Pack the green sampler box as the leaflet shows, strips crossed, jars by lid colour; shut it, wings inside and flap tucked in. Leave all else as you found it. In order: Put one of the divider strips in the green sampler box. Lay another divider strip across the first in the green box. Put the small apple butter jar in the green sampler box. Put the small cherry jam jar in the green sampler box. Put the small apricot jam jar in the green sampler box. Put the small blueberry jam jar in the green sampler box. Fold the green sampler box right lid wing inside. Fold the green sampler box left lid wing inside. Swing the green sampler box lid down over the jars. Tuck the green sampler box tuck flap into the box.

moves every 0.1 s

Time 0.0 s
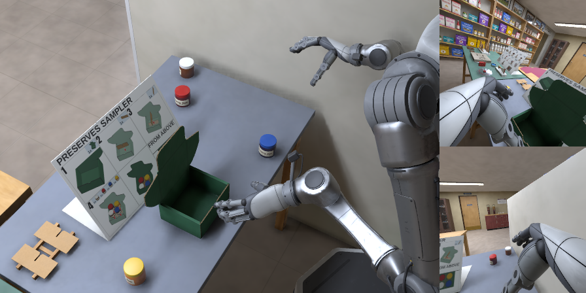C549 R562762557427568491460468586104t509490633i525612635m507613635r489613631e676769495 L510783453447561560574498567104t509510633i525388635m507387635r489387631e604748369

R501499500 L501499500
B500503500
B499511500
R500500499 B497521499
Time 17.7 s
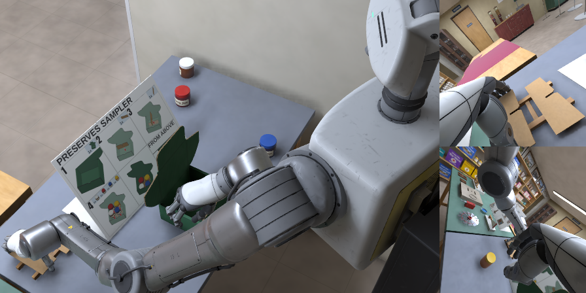C549 R479772426472596507406475475024t515531634i526570635m506571635r489543572e589764465 L371828434503600504586499449104t508516629i525380631m507382632r489380629e460747377

L525468497505504493500t499490502i499512504r500506502
L536474497508507489500t499490502i499511504r500505501
L543480497510508487500t499489502r500504501
L545483497510509486500t499489502
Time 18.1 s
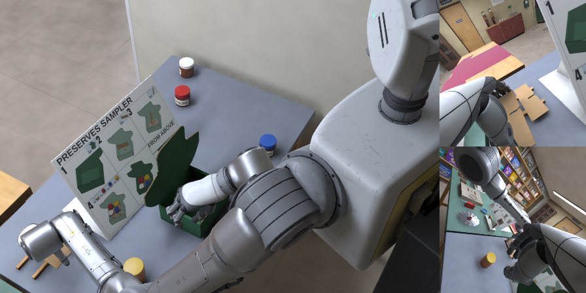C549 R479772426472596507406475475024t515531634i526570635m506571635r489543572e589764465 L386818434519597515580494441104t508516629i525380631m507382632r489381628e464750359

L545484497510509485500t499490502e503497467
L544483498511509485500t498490502
L545483497511508485500t498490502
L545484497511509485500t498490502
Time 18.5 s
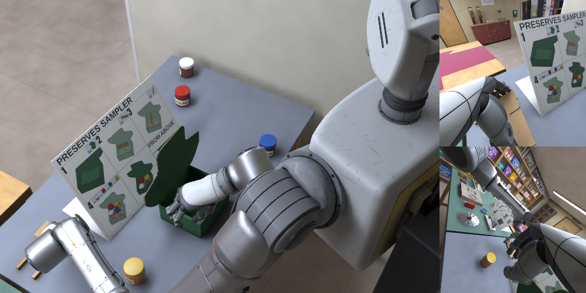C549 R479772426472596507406475475024t515531634i526570635m506571635r489543572e589764465 L406811433539588525571488430104t508516629i525380631m507382632r489381628e467749346

L545484498510509485500t498489502
L544484498510509485500t498489502
L545484498511508485500t498489502
L545484498511508485500t498489502
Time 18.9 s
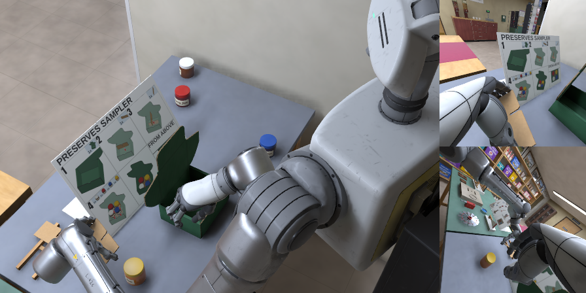C549 R479772426472596507406475475024t515531634i526570635m506571635r489543572e589764465 L425804433559574531559487420104t508516629i525380631m507382632r489381628e471749337

L546485498511509485500t498489502
L545485499510509485500t498490502
L545485499510509485500t498490502
L545485499511508486500t498490502
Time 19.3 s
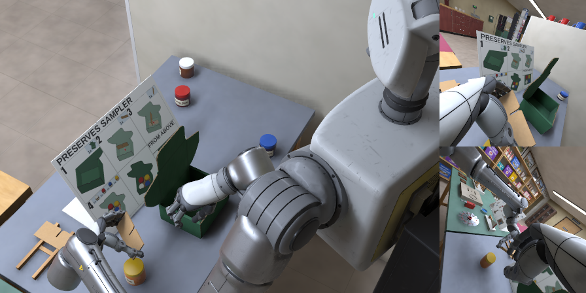C549 R479772426472596507406475475024t515531634i526570635m506571635r489543572e589764465 L444797432576556532546489412104t508516629i525380631m507382632r489381628e477751333

L545485499511508486500t498489502
L546485499510509485500t498489502
L545485499510509485500t498490502
L544486499510508486500t498490502
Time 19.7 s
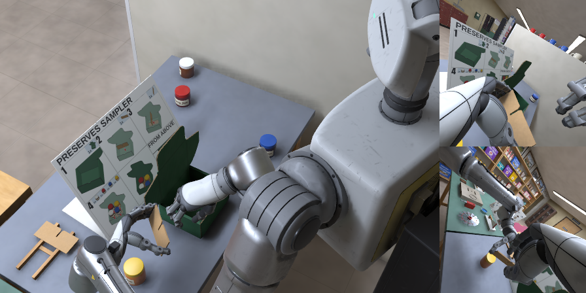C549 R479772426472596507406475475024t515531634i526570635m506571635r489543572e589764465 L463790432589535529533495406104t508516629i525380631m507382632r489381628e484754331

L539488500509507488500t497490502
L530490500507506490500t497490502
L520493500504504493500t497489502
L510497500t497489502
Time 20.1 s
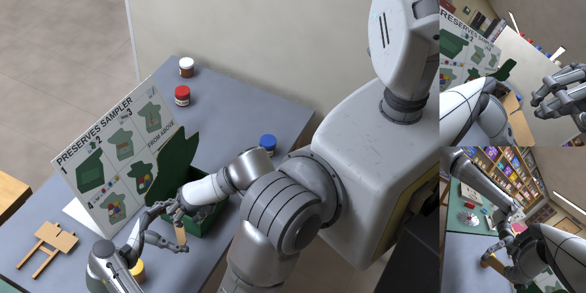C549 R479772426472596507406475475024t515531634i526570635m506571635r489543572e589764465 L474786432594522525526500403104t508517629i525380631m507382632r489381628e489757331

Lt497489502i500510503
Lt497489502
Lt497489502
Lt497489502
Lt497489502
L501500500t497489502
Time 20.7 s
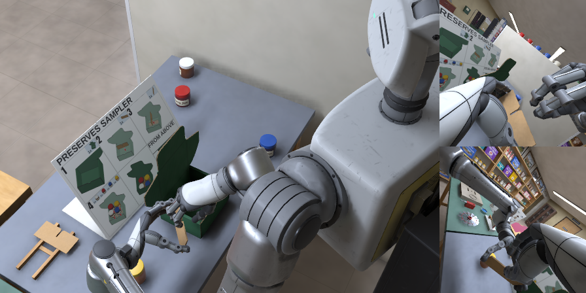C549 R479772426472596507406475475024t515531634i526570635m506571635r489543572e589764465 L474787432594522525526500403104t508517629i525381631m507382632r489381628e489757332

Lt497490502i499510503
L501500500t497490502
Lt497490502
Lt497489502r501504501
R501500500 Lt497489502
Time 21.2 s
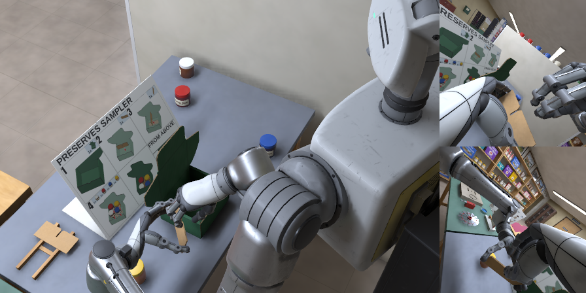C549 R479772426472596507406475475024t515531634i526570635m506571635r489543572e589764465 L474787432594522525526500403104t508517629i525381631m507382632r489381628e489757332

R500507500500500501500 Lt497489502
R498514499499500502500 Lt497489502r500504501
R497519498499500502500 Lt497490502
R497520498500500502500 Lt497490502
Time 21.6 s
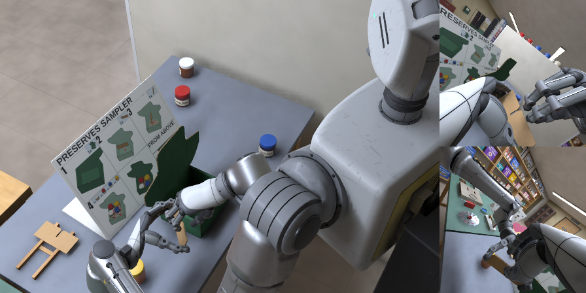C549 R478777426471595506407473476024t515531634i526570635m506571635r489543572e591765464 L474787432594522525526500403104t508517629i525381631m507382632r489381628e489757332

R497518499 Lt497489502
R498514499 Lt497489502m501504501
R499507499 Lt497489502
R501502500 Lt497490502
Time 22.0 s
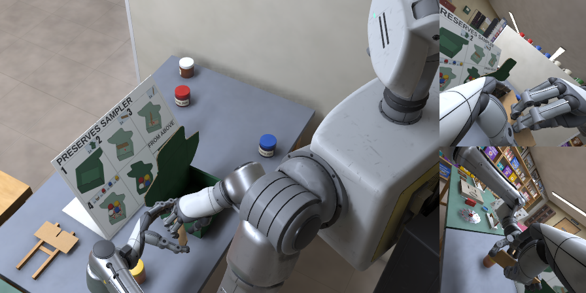C549 R476784425470595506407472475024t515531634i526570635m506571635r489543572e592765462 L474787432594522525526500403104t508517629i525381631m507382632r489381628e489757332

Lt497490502
Lt497490502
Rt500502500i500499500m500499500 Lt497490502
Rt501505500i500495500m500496500 Lt497490502
Rt501505500 Lt497490502i499509503
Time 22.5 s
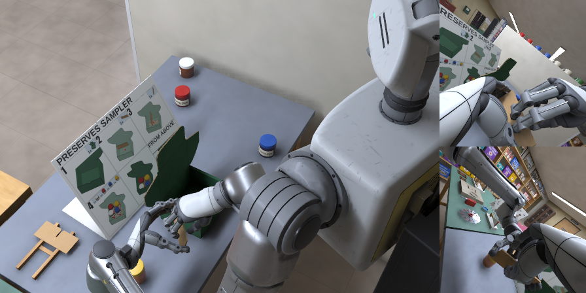C549 R477784426470595506407472475020t516533634i526569635m506569635r489543572e592765462 L474787432594522525526500403104t508517629i525381631m507382632r489381628e489757332

Rt501505500i500495500m500496500 Lt497490502m500504501
Rt501504500i500495500m500496500 Lt497490502
Rt501504500i500495500m500496500 Lt497490502
Rt501504500i500495500m500496500 Lt497490502
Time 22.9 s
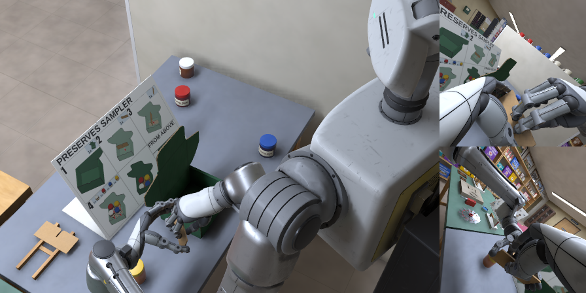C549 R477784426470595506407472475008t517539634i526562636m506564635r489543572e592765462 L474787432594522525526500403104t508517629i525381631m507382632r489381628e489757332

Rt501504500i500495500m500496500 Lt497490502r500505502
Rt501504500i500495500m500496500 Lt497490502
Rt501504500i500499499m500496500 Lt497490502
Rt500499500m500496500 Lt497490502r500506502
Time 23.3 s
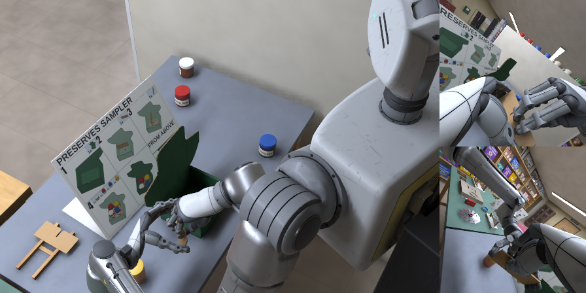C549 R476784426470595506407472475001t517542635i526559636m506559635r489543572e592765462 L474787432594522525526500403104t508517629i525381631m507382632r489381629e489757332

Rt500502499i499497499m501500500 Lt497490502
Rt501506498i499494499m500499499r500500499 Lt497490502m499505501
Rt501511497i498493499m500497498r500500497 Lt497490502
Rt501513496i498493498m499495497r500500497 Lt497490502m500504501
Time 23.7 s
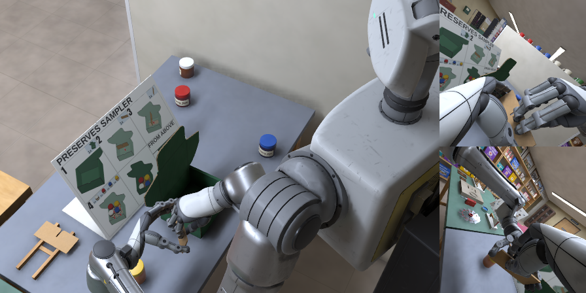C549 R476784426470595506407472475000t517543634i526558636m507559635r489543570e592765462 L474787432594522525526500403104t508517629i525381631m506382633r489382629e489757332

Rt501512496i498493497r500500497 Lt497490502
Rt501512496i498492497r500500497 Lt497490502
Rt501512496r500500497 Lt497490502
Rt501512496r500500497 Lt497490501i500509503
Rt501512496r500501497 Lt497492502i500507503r500505501
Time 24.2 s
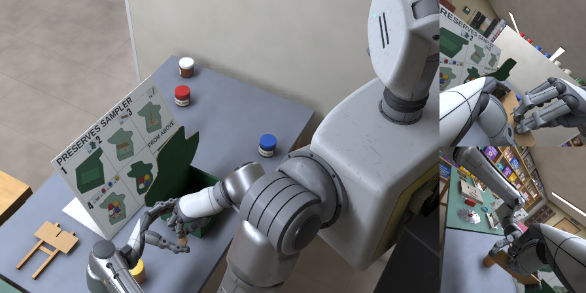C549 R476784426470595506407472475000t517543634i525558636m506558635r489544565e592765462 L474787432594522525526500403104t508517629i525381631m507382633r489382629e489757332

Rt501512496r500501497 Lt499497501i500503501m500501500r500502501
Rt501511496r500501497 Lt500501500i499500500m500500499r500499500
Rt501512496 Li500499499m500499499
Rt500512496i499493497r500501498 Lt500500499r500499499
Rt500512496 Lt500501499i500499499m500499500r500499499
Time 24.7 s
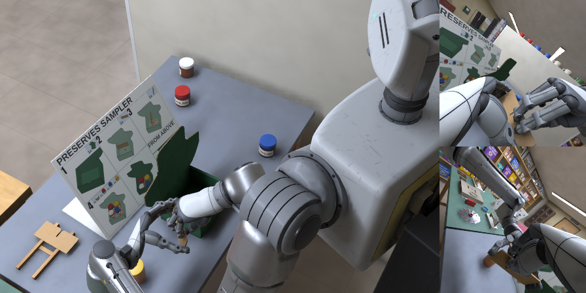C549 R477784426470595506407472475000t517543634i526558636m506558635r489545561e592765462 L474787432594522525526500403104t508519629i525379630m507381632r489380628e489757332

Rt500511496r500502499 Lt500503498i500497498m500497498r500497498
Rt500511496 Lt499507497i500494495m500493495r500493495
Rt500512496 Lt499508497i500493495m500491494r500493494
Rt500512496 Lt499505499i500496497m500494496r500494495
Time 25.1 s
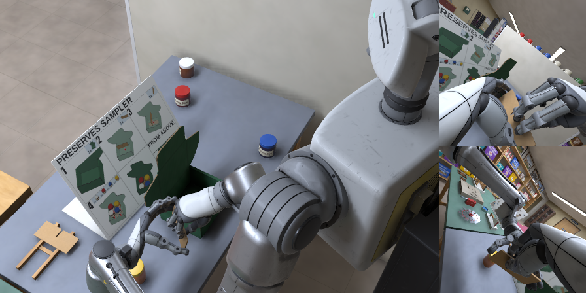C549 R477784426470595506407472475000t517543634i526557636m506558635r489547560e592765462 L474787432594522525526500403104t507524626i525373626m507374627r489374623e489757332

Rt500512496 Li500498499
Rt500512496
Rt500512496 L500499500
Rt500512496 L492497498
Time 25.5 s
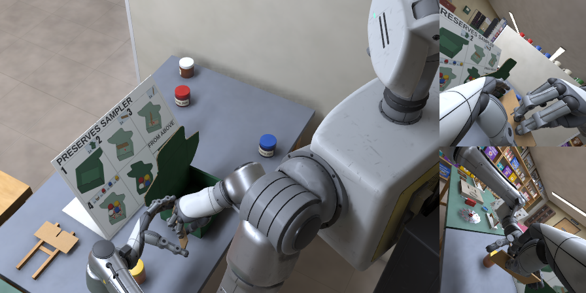C549 R477784426470595506407472475000t517543634i526557636m506558635r489547560e592765462 L474787432594522525526499403104t507527626i525371625m507372625r489371621e489757332

Rt500512496 L482494495
Rt500512496 L471492492
R501500501500501500500t500512496 L465492490500499501500
R501503509500505498500t500512496 L468499490497497505500
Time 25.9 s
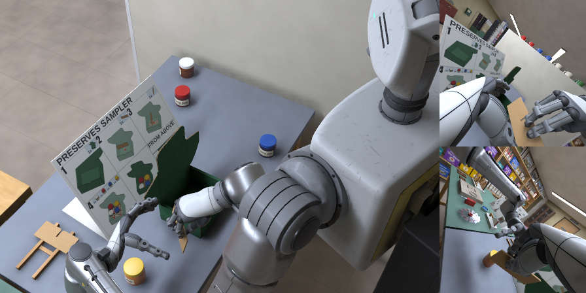C549 R476784426470595507407472477000t517543634i526557636m506558635r489547560e592765462 L461784428594523526527500404104t507527626i525371625m507371625r489371621e482754333

R501506520499510496500t500512496 L476507491493494510500
R502508529499514495500t500512496m500496498 L481512493490492513500
R503509534499516495500t500512496 L483513495490492514500
R502508536500517494500t500512496 L481513498490492514500
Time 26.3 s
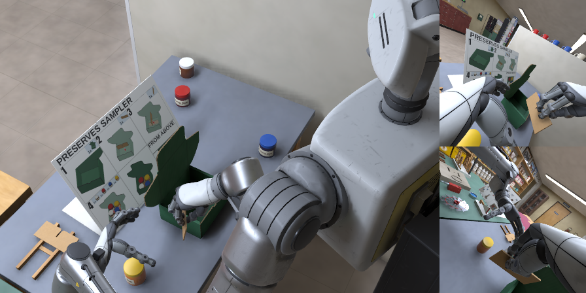C549 R477788439479597510402479497000t517543634i526557636m506559635r489547560e593766459 L451791426585543531538492408104t507527626i525371625m507371625r489371621e480751328

R501507537500518493500t500512496 L478514502491492513500
R501506538500518493500t500512496 L474514505491492513500
R501506537499517494500t500512496e488496506 L473514507490492514500
R501508537500517494500t500512496e486494517 L472514509490491514500
